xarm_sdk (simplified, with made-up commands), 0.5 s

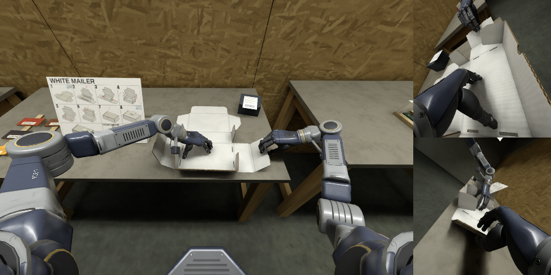R 513 -255 53, 5 46 -88, 11 88 47, 19, tips 15 30 124, 24 64 125, 6 63 125, -10 40 66, -21 39 60. L 531 42 13, 1 -2 -100, -29 96 -3, 96, tips 16 16 122, 21 -103 125, 3 -111 123, -13 -107 121, -28 -103 103. Base. Head 0 48. Camera 108 -1 590, 67 0 -74, 0 -100 0
right.set_servo_cartesian([513.5, -255.4, 52.6, 152.1, -0.3, 172.9])
right.set_gripper_position(165)
right.move_thumb(15.5, 30.2, 124.4)
right.move_index(23.7, 64.4, 125.0)
right.move_middle(6.1, 63.3, 125.4)
right.move_ring(-9.8, 39.8, 66.4)
right.move_little(-21.2, 39.0, 59.6)
left.set_servo_cartesian([530.5, 42.4, 12.7, -178.6, 0.1, -163.1])
left.set_gripper_position(850)
left.move_thumb(15.7, 15.6, 121.8)
left.move_index(20.8, -103.1, 125.1)
left.move_middle(3.4, -111.3, 122.7)
left.move_ring(-12.6, -107.2, 121.2)
left.move_little(-28.1, -103.1, 102.9)
base.move(0.0, 0.0, 0.0)
head.move(0.0, 47.9)

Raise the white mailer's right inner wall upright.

right.set_servo_cartesian([515.4, -246.8, 41.9, 152.2, -0.3, 172.9])
right.set_gripper_position(34)
right.move_thumb(15.4, 37.6, 124.4)
right.move_index(23.8, 56.9, 125.0)
right.move_middle(6.1, 53.8, 125.5)
right.move_ring(-9.9, 39.8, 66.6)
right.move_little(-20.9, 39.0, 59.5)
left.set_servo_cartesian([528.1, 46.1, -4.9, -180.0, -0.5, -163.4])
left.set_gripper_position(821)
left.move_thumb(14.6, 5.8, 124.7)
left.move_index(20.9, -102.7, 124.9)
left.move_middle(4.2, -105.1, 125.7)
left.move_little(-28.4, -104.2, 101.7)
base.move(0.0, 0.1, 0.0)
